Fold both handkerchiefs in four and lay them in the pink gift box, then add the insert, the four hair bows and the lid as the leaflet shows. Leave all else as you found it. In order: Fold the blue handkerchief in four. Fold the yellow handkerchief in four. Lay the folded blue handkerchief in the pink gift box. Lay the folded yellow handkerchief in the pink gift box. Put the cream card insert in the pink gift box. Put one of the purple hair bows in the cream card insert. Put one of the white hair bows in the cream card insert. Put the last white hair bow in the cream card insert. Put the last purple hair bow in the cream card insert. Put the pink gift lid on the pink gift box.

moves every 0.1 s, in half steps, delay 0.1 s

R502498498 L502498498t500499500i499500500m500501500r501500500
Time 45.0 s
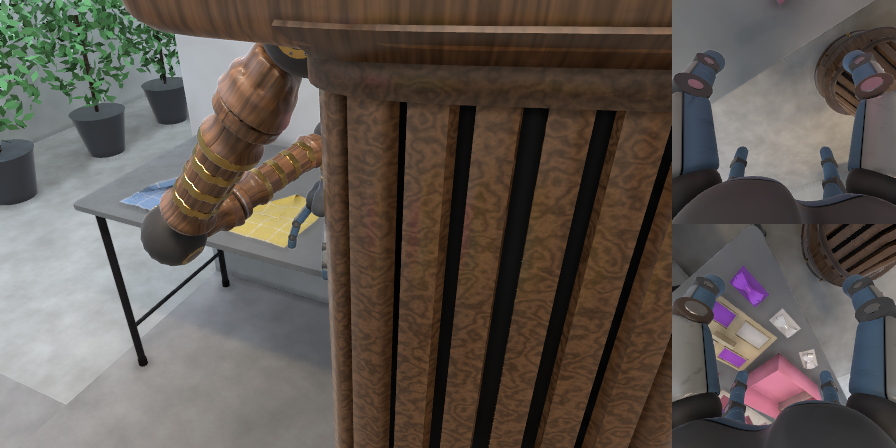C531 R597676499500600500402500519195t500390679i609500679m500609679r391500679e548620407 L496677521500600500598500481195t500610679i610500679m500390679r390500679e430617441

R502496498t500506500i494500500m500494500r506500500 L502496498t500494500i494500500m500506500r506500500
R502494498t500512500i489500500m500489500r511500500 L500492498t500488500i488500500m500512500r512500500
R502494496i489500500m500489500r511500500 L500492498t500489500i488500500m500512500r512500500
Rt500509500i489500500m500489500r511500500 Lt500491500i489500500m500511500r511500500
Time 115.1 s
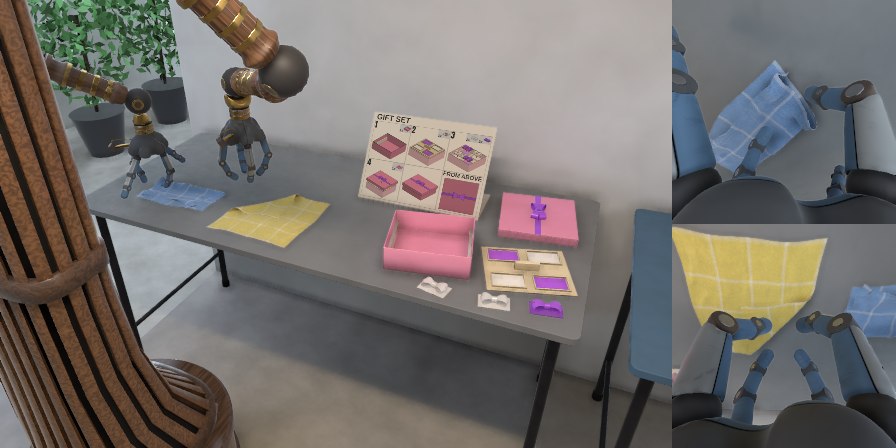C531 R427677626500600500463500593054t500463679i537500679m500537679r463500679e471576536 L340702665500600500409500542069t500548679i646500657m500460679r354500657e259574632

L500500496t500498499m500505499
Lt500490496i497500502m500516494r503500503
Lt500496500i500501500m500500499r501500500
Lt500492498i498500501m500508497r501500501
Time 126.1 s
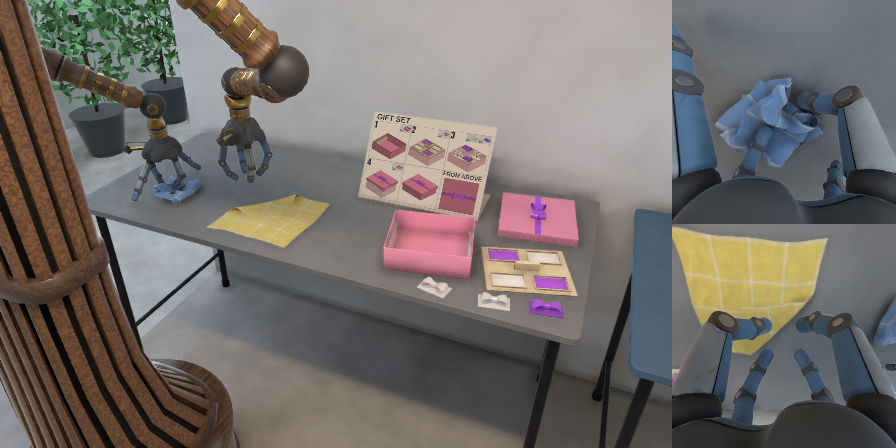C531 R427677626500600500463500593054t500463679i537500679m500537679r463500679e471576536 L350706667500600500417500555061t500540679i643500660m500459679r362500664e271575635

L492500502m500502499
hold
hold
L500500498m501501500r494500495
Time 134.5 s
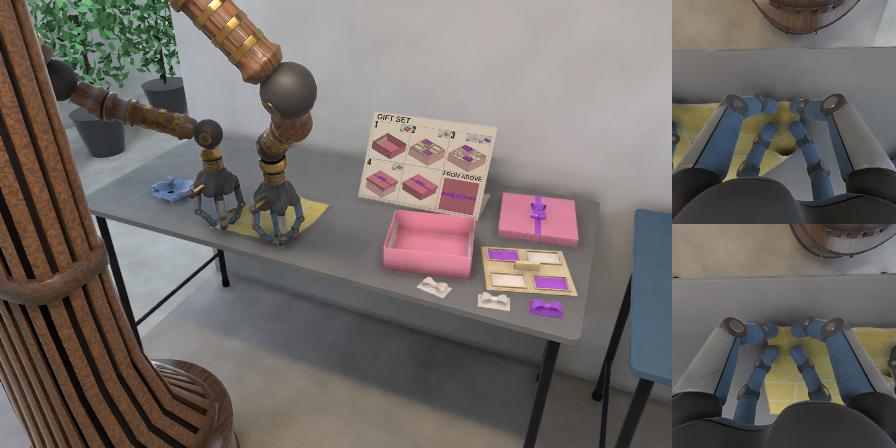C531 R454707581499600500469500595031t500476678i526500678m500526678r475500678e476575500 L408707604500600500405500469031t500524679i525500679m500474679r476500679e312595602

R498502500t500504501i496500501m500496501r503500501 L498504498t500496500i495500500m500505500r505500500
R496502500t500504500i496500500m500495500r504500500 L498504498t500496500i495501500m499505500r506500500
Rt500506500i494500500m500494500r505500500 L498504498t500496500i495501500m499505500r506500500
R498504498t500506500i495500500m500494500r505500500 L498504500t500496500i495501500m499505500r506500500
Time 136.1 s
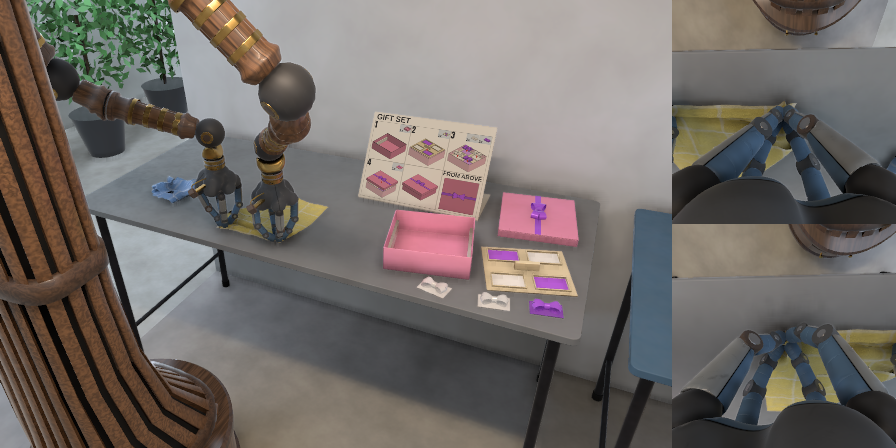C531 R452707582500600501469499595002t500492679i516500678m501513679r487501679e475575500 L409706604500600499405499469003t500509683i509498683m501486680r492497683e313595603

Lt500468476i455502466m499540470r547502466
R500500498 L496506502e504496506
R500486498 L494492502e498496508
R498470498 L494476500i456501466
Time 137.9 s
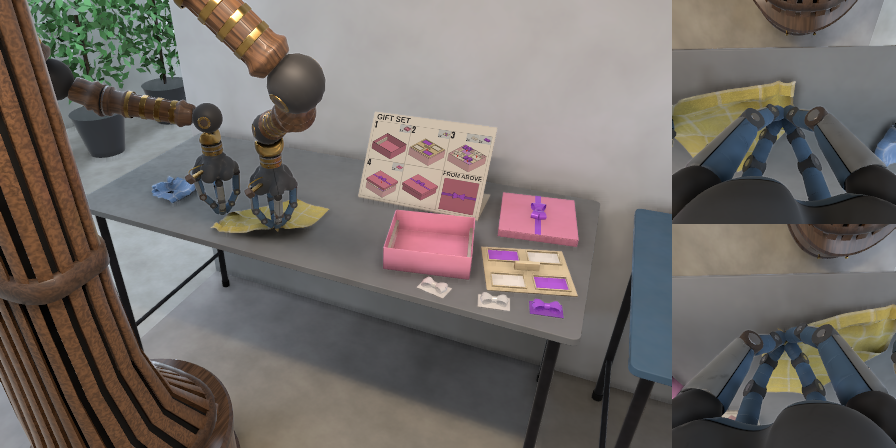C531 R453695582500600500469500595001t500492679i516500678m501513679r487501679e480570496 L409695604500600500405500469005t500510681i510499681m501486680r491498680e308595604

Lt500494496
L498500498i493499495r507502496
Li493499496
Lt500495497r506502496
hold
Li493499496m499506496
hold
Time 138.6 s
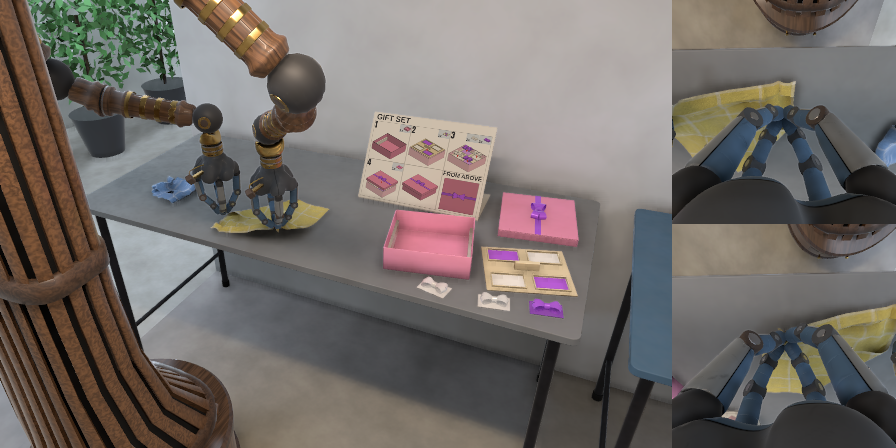C531 R453695581500600500469500595001t500492679i516500678m501513679r487501679e480570496 L409695604500600500405500469005t500510680i510498680m501485679r491498680e309595604

Lt500495497m499506497r506501497
Li494500496m498505497r505501497
R496502500 L498500498t500503499i502500499m498499499r498501499
R496506500 L498502498t500515500i516500500m499487500r484501500
R498508500 L498504498t500525499i527500502m499479500r478501499
R498510498 L498506496500502500500t500521500i524500500r476501500
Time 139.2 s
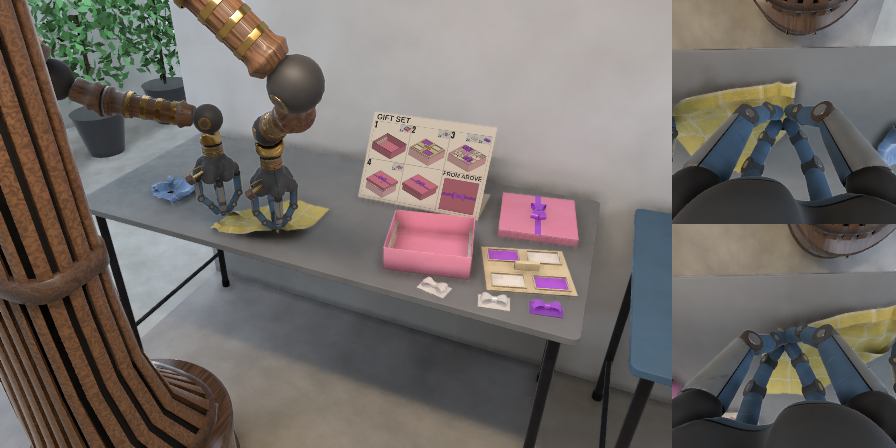C531 R453697581500600500469500595001t500492679i516500678m501513679r487501679e479571497 L409696603500600500405500469036t500528679i527498680m500472679r476499678e309595604

R496512498 L498508496i515500499r484501500
R496514500 L498508496i505501499m500495500r492501501
R498516500 L498508494i501501500m500499500
R498516500 L498508494
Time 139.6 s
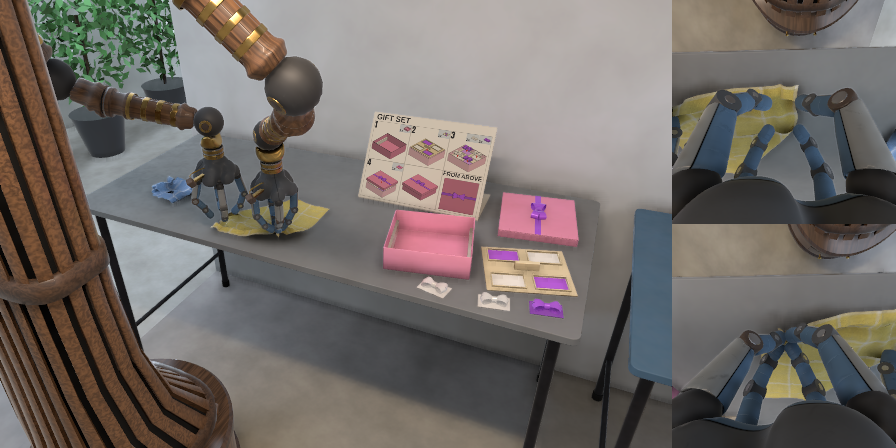C531 R453700581500600500469500595001t500492679i516500678m501513679r487501679e478572498 L409698602500600500405499470051t500535679i536499679m500465679r465500679e310595603

R498516498 L498508494500502500500t500499500i499500500m500501500r501500500
R498514498 L498508494i499500500
R498510500 L498506496
R498508500 L498504496t500499500i499501500m500501500
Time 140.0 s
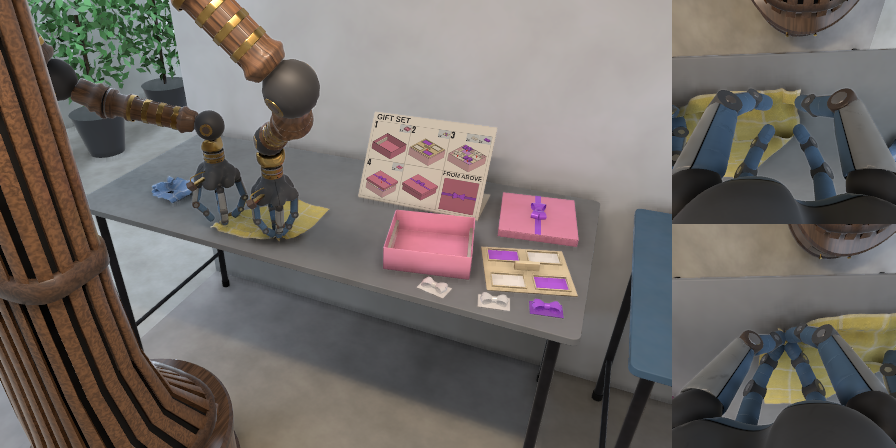C531 R453703581500600500469500595001t500492679i516500678m501513679r487501679e477574499 L410700602499600500404499470049t500534679i535499679m500465679r465500679e311595603

R498506500
R496504500 L498504498500502498500
L498514498
R498500498 L496526498
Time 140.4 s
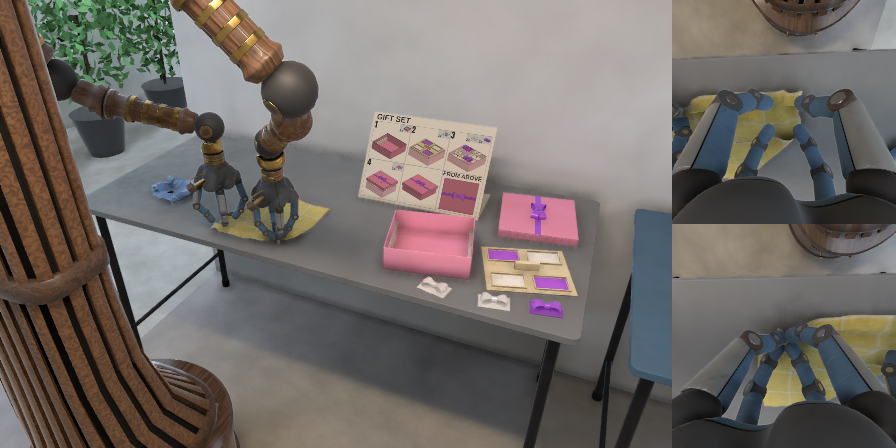C531 R453705581500600500469500595001t500492679i516500678m501513679r487501679e476574499 L410702601500600500404500471048t500534679i534500679m500466679r466500679e312595603

L496530500
L498526500e518494507
R498498500 L498514500
L498504500t500497500i497500500m500503500r503500500
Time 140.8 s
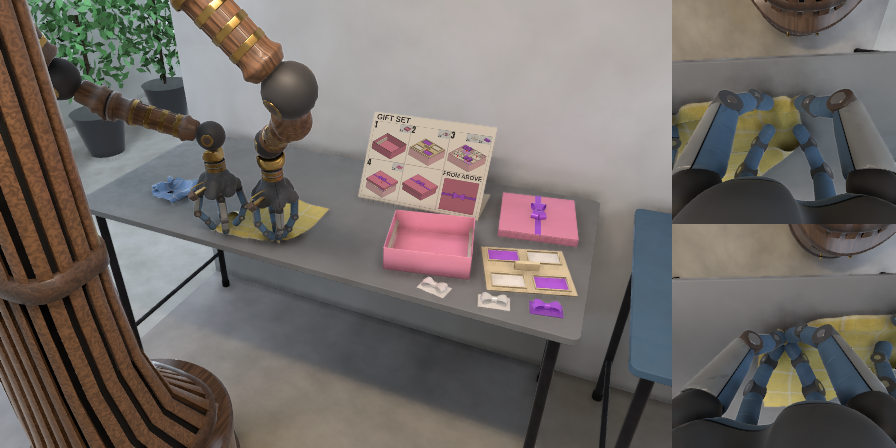C531 R453705581500600500469500595001t500492679i516500678m501513679r487501679e476574499 L410707601500600500404500471047t500533679i534500679m500467679r466500679e314594603

Lt500495500i495500500m500505500r505500500
L498504498i494500500
Lt500496500i495500500m500504500r505500500
L498504498t500496500i495500500m500504500r505500500
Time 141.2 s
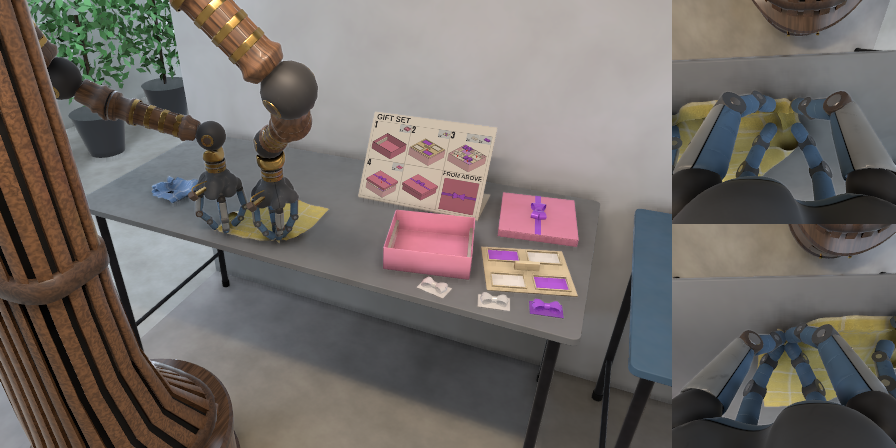C531 R453705581500600500469500595001t500492679i516500678m501513679r487501679e476574499 L410707601500600500404500471036t500527678i528500679m500472678r472500679e314594603

L498504498t500496500i495500500m500504500
L498504498t500496500i495499500m500504500r504500500
L498504498t500497501i495499500m500504501r504500501
L498504498t500497501i495499500m500504501r504500501
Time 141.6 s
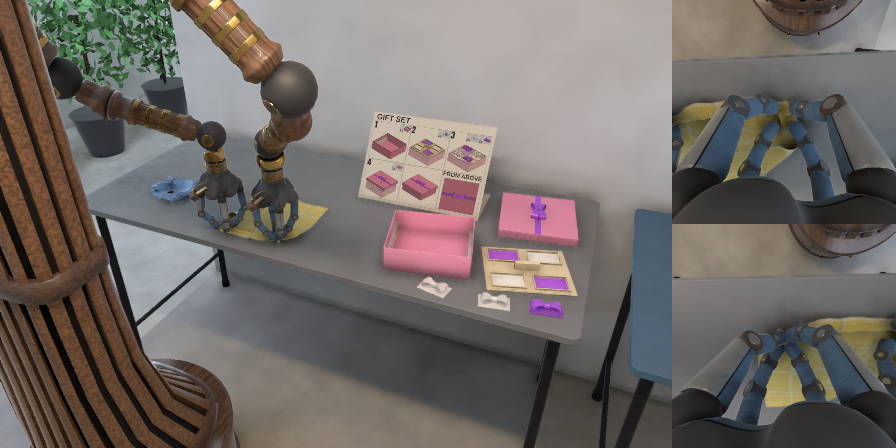C531 R453705581500600500469500595001t500492679i516500678m501513679r487501679e476574499 L411707601500600500404500471026t500522678i523500679m499476678r477500679e315594603

L498504496t500496500i495500500m501504500r504500500
L498504496t500496500i495500500m500505500r505500500
Lt500496500i495500500m501505500r505500500
L498504498t500496500i495500500r505500500
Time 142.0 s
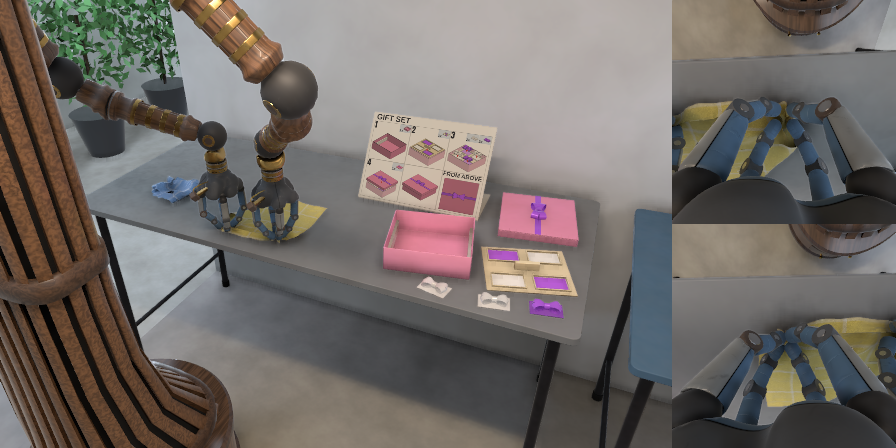C531 R453705581500600500469500595001t500492679i516500678m501513679r487501679e476574499 L411707600500600500404500471017t500518679i519500679m499481679r482500679e315594603

Lt500496500i494500499m501505500r505500500
L498504498t500496500i494500499m500505500r505500500
Lt500496500i494500499m500505500r505500500
L498506498t500495500i494500500m500506500r506500500
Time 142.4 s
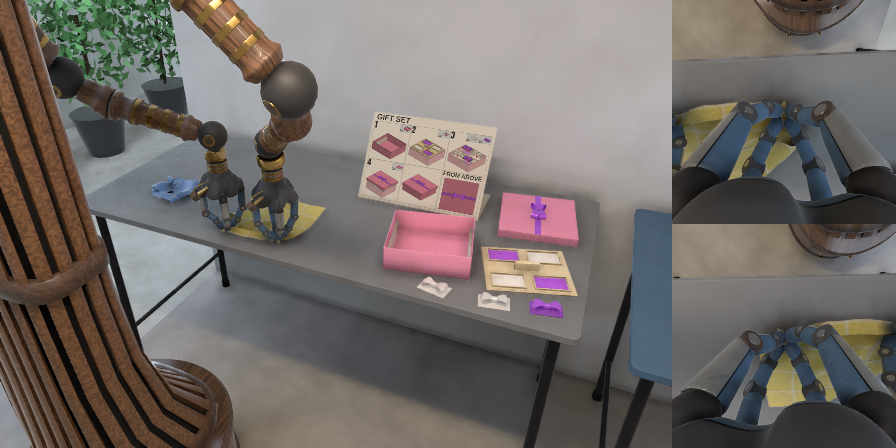C531 R453705581500600500469500595001t500492679i516500678m501513679r487501679e476574499 L412707600500600500404500471009t500514680i515501680m500486680r486500680e316594603

Lt500494499i499499499m500506499r507500499
Lt500499499m500507499r502500499
Lt500493496i489499495m500509495r510500495
L494508496t500484490i474500486m500523485r524499485
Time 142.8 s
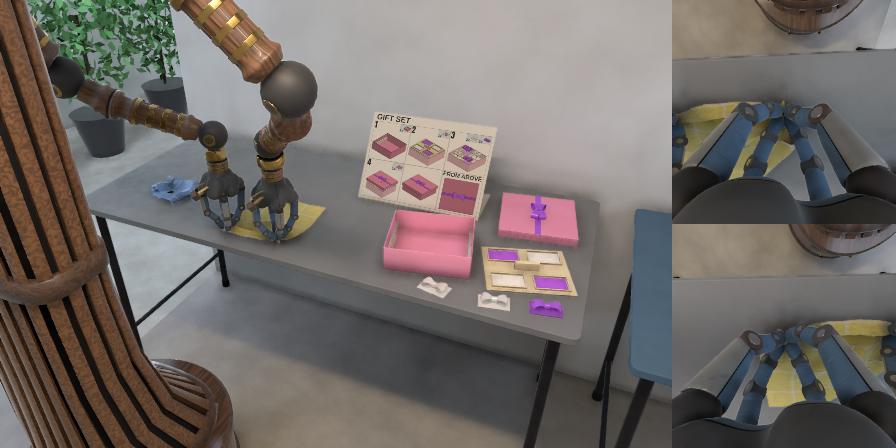C531 R453705581500600500469500595001t500492679i516500678m501513679r487501679e476574499 L412706601500600500404500471005t500514680i515500680m500489680r487501680e316594603

Lt500474484i463500475m500534474r536499474
Lt500472481i460500470m500538470r540499469
hold
Li461501470
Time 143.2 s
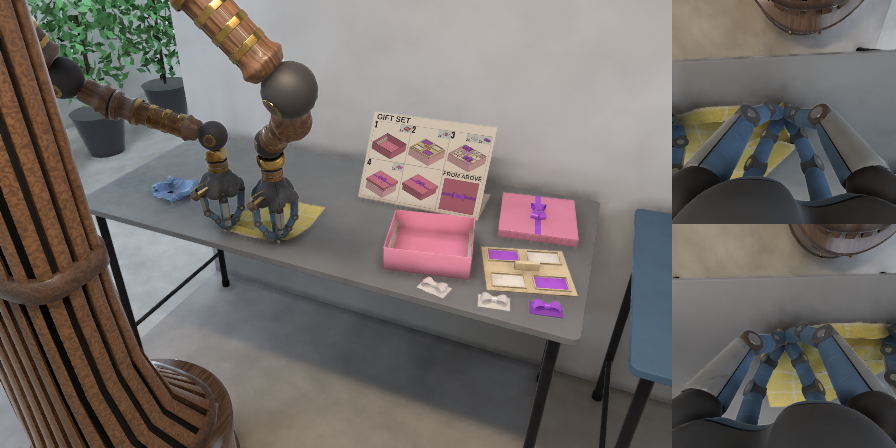C531 R453705581500600500469500595001t500492679i516500678m501513679r487501679e476574499 L412707600500600500404500471001t500510678i513499680m501489679r490502679e316594603

Lr537498471
R498494500 L496504498
R498482500 L496490498
R498468500 L494474498
R498458500 L494462498
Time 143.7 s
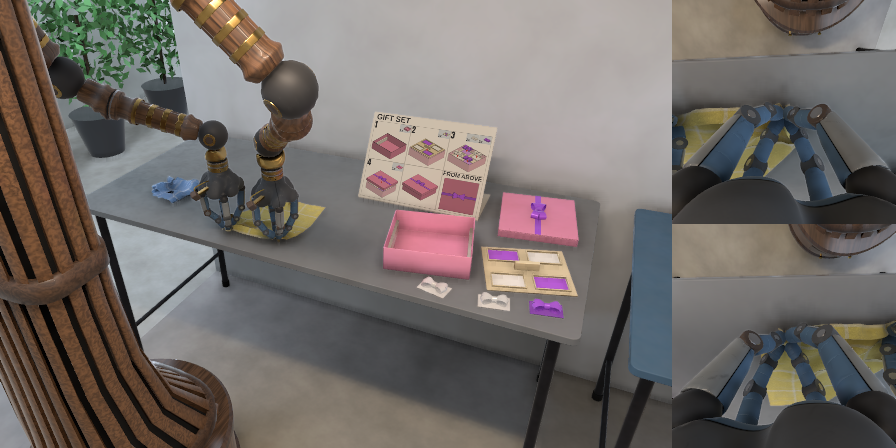C531 R453702581500600500469500595001t500492679i516500678m501513679r487501679e477573498 L412705600500600500404500471001t500510678i511499679m501490679r490502679e315594603

R498456498 L496456500
R496460498 L498460500
R496468498 L498468500
R498482500 L496482500
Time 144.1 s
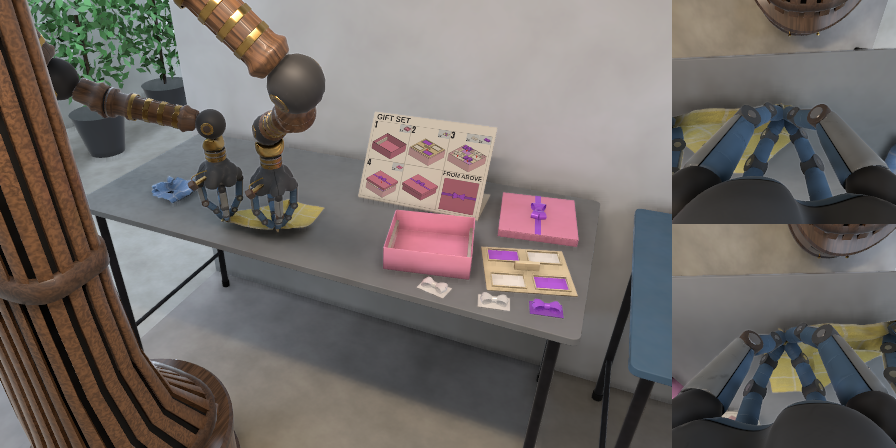C531 R453694581500600500469499595001t500492679i516500678m501513679r487501679e481569496 L412696600500600500404500471000t500510678i511499679m501490679r490501679e311595603

hold
hold
R498500498
hold
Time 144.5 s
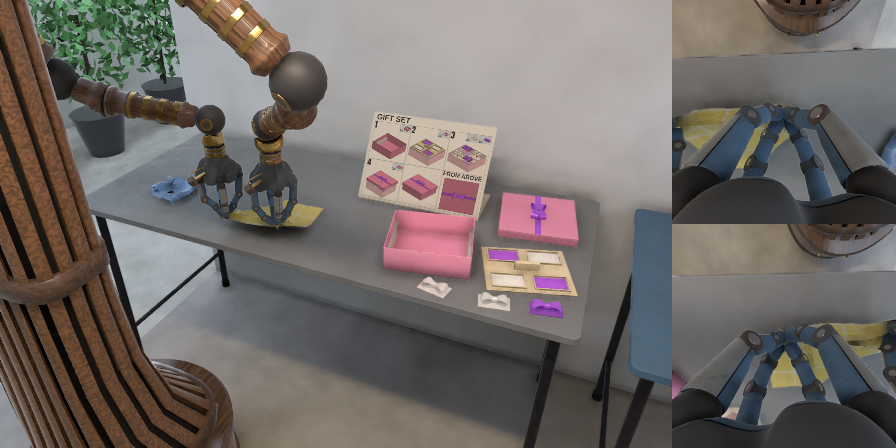C531 R453692581500600500469500595001t500492679i516500678m501513679r487501679e481569496 L412695600500600500404500471000t500510678i511499679m501490679r490501679e311595603

hold
R496472498500500498500 L496470500502498500500e495498510
R496442498502500498500 L494440500504498498500e483500511
R496416496506500498500 L492414502506500496500e475500511
R496402494506500496500 L490398499506500498500e475498511
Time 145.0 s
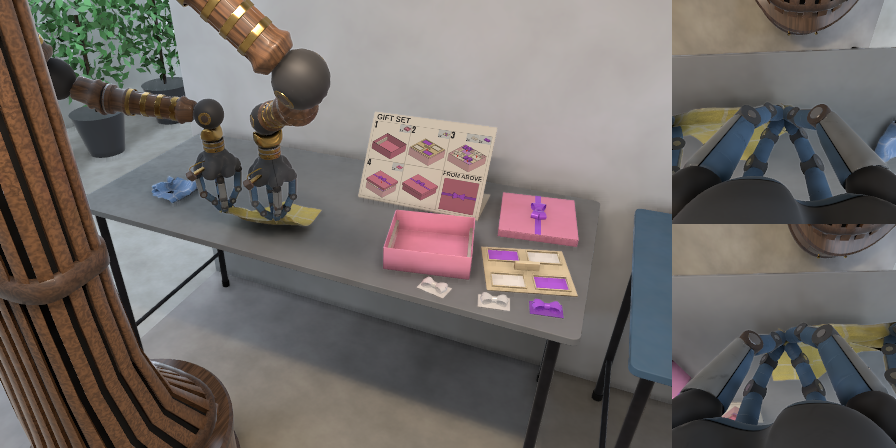C531 R453684581501600502469499595001t500492679i516500678m501513679r487501679e484565491 L411686600501600502404502471000t500510678i511499679m501490679r490501679e307595605

R494396494506500496500 L488390501506498498500e483496513
R494394496506500496500 L490390501506498498500e489494517
R496394496506500496500 L490392501506500498500e495492520
R496396496504500496500 L490392501506500498500e501492520
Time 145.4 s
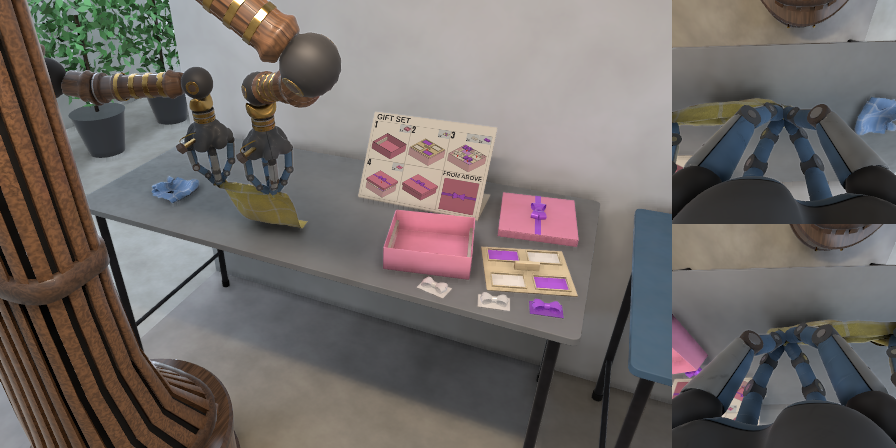C531 R452661580503600507469494595001t500492679i516500678m501513679r487501679e489556484 L410662601504600506405506470000t500510678i511499679m501490679r490501679e303594608

R496396496504500496500 L490390501506498498500e507490520
R496398496506500498500 L490394501506498498500e513488523
R496416494504500498500 L492412502
R496440496502500498500 L492436500504500500500
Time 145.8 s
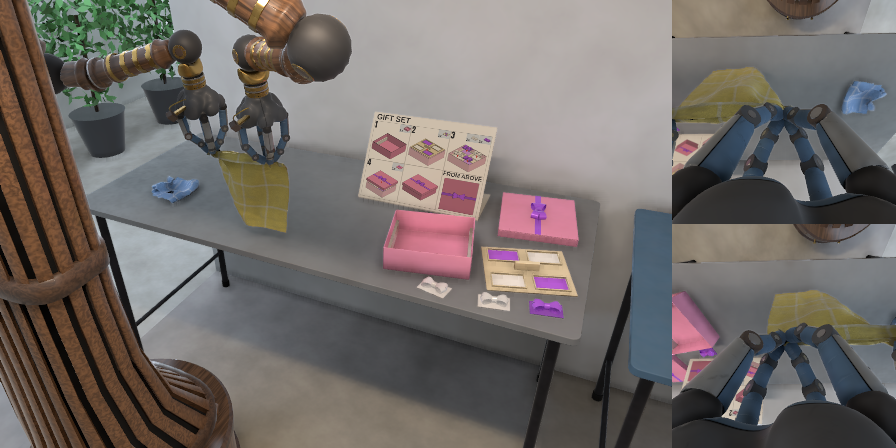C531 R452639579505599512469491595001t500492679i516500678m501513679r487501679e493548479 L408639601506599511405509470000t500510678i511499679m501490679r490501679e304592612

R498468498502500498500 L494466500
L496490502
hold
hold
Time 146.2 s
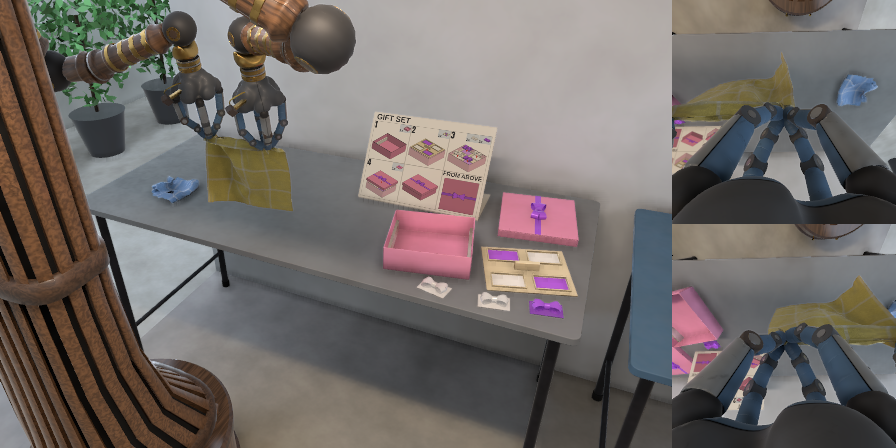C531 R452633579506599513469490595001t500492679i516500678m501513679r487501679e493547478 L408633602506599512405510470000t500510678i511499679m501490679r490501679e305592612

hold
hold
hold
hold
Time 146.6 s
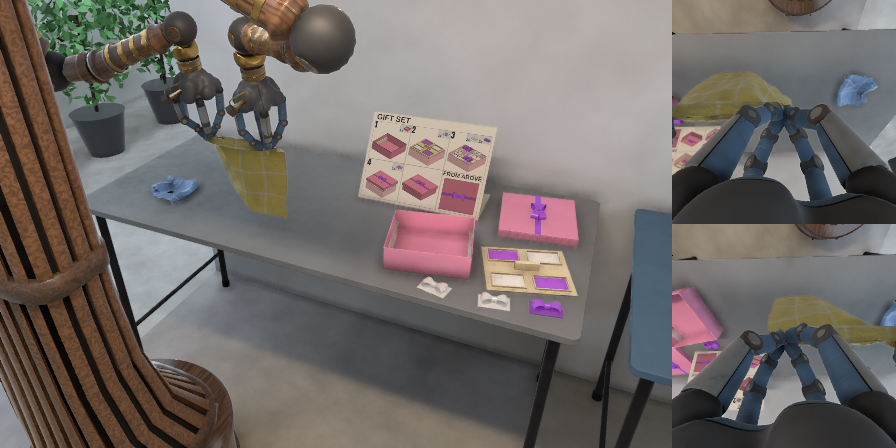C531 R452633579506599513469490595001t500492679i516500678m501513679r487501679e493547478 L408633602506599512405510470000t500510678i511499679m501490679r490501679e305592612

hold
hold
hold
hold
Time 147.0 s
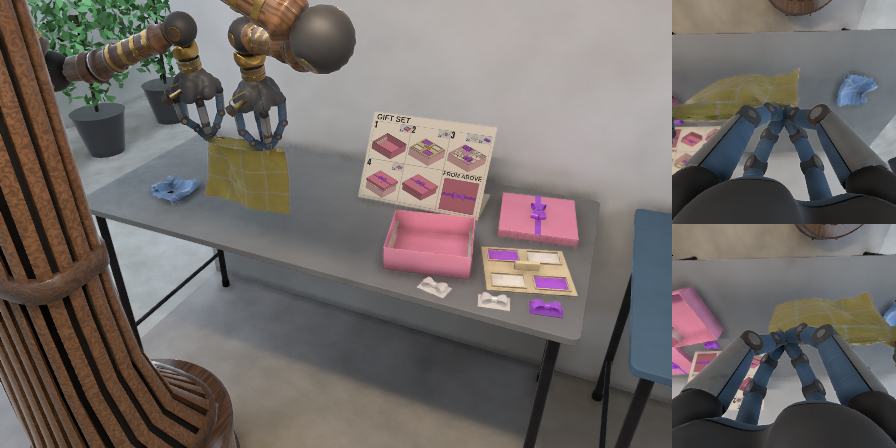C531 R452633579506599513469490595001t500492679i516500678m501513679r487501679e493547479 L408633602506599512405510470000t500510678i511499679m501490679r490501679e305592612

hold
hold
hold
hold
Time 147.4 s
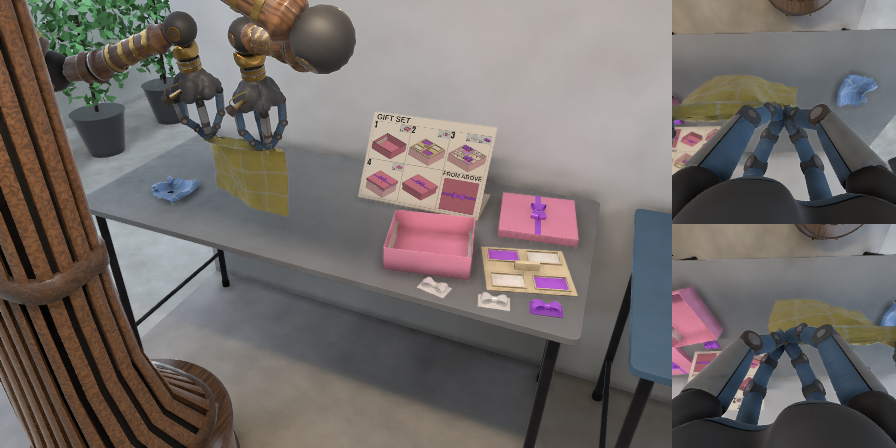C531 R452633579506599513469490595001t500492679i516500678m501513679r487501679e493547479 L408633602506599512405510470000t500510678i511499679m501490679r490501679e305592612

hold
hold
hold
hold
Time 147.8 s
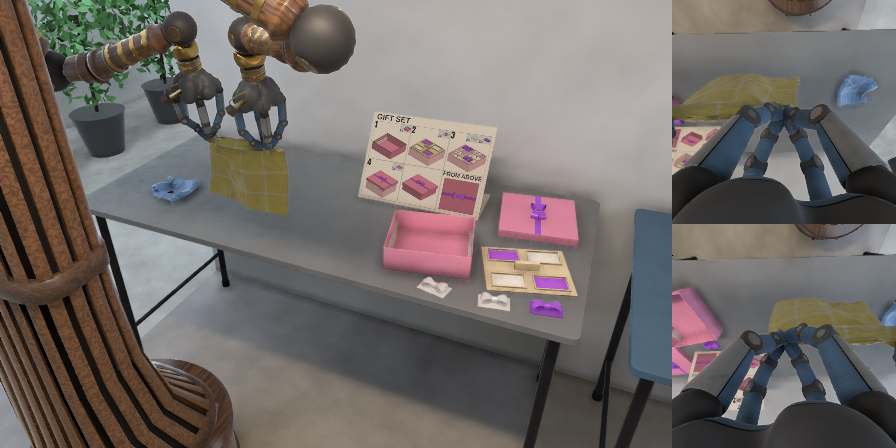C531 R452633579506599513469490595001t500492679i516500678m501513679r487501679e493547479 L408633602506599512405509470000t500510678i511499679m501490679r490501679e305592612

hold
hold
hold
R500522502 L498522502
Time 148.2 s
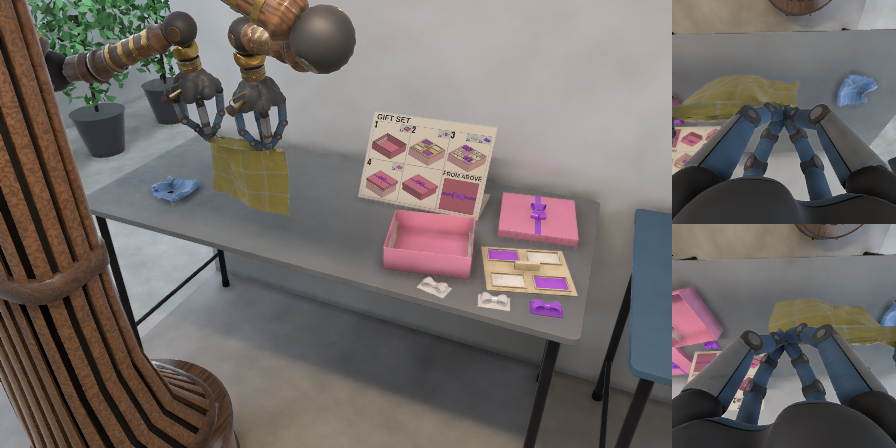C531 R452633579506599513469490595001t500492679i516500678m501513679r487501679e493547479 L408633602506599512405510470000t500510678i511499679m501490679r490501679e305592612

R502548506 L500548506
R511568523496500500500 L507568522498500500500
R520578541494500502500 L516578541494500502500
R527576555494500504500 L523576555492500504500e519488519
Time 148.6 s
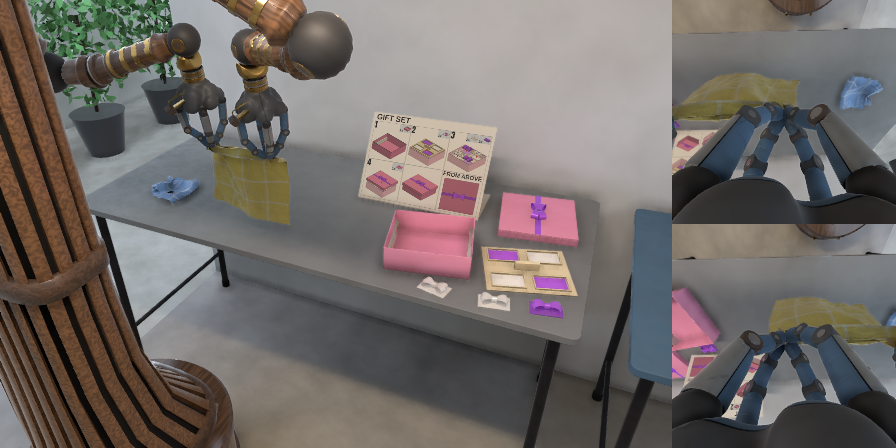C531 R453644582505599511469492595001t500492679i516500678m501513679r487501679e492552485 L410644605506599511405509470000t500510678i511499679m501490679r490501679e304592611

R531570562494500504500 L529570564494500504500e529482528
R535564566494500502500 L533564568494500502500e533480530
R536558570496500502500 L532558570494500500500e537478530
R536554570496500502500 L532554572496498500500e542474530
